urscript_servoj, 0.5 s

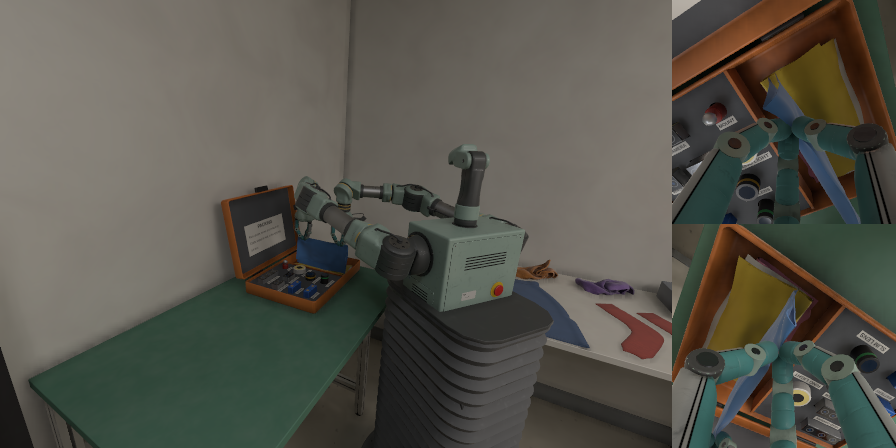R joints 105 -16 -96 49 -110 107 77, 543 157 164, 8 2 -100, -69 73 -4, 0, tips 0 -14 145, 6 1 147, -4 1 147. L joints 109 25 -117 50 -99 98 -55, 674 282 160, 12 3 -99, 68 -73 6, 2, tips 0 16 144, 4 1 147, -6 1 147. Torso joints 329. Base. Camera -607 678 622, 88 -38 -28, -39 -92 4
servoj([1.8271, -0.2783, -1.6824, 0.8583, -1.9260, 1.8703, 1.3451]) # right
rq_move(254) # right
set_thumb([0.000, -0.014, 0.145]) # right
set_index([0.006, 0.001, 0.147]) # right
set_middle([-0.004, 0.001, 0.147]) # right
servoj([1.8946, 0.4324, -2.0344, 0.8737, -1.7355, 1.7033, -0.9617]) # left
rq_move(252) # left
set_thumb([0.000, 0.016, 0.144]) # left
set_index([0.004, 0.001, 0.147]) # left
set_middle([-0.006, 0.001, 0.147]) # left
set_torso([0.329])
set_base([0.000, 0.000, 0.0000])

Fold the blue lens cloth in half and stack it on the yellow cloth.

servoj([1.8631, -0.3202, -1.6617, 0.8138, -1.8973, 1.9060, 1.3209]) # right
rq_move(237) # right
set_thumb([0.000, -0.003, 0.140]) # right
set_index([-0.015, -0.009, 0.132]) # right
set_middle([0.016, -0.009, 0.132]) # right
servoj([1.9511, 0.4648, -2.0720, 0.9114, -1.7464, 1.7713, -0.9976]) # left
rq_move(229) # left
set_thumb([0.000, 0.007, 0.139]) # left
set_index([-0.017, 0.010, 0.131]) # left
set_middle([0.016, 0.010, 0.132]) # left
set_base([0.000, 0.000, -0.0003])
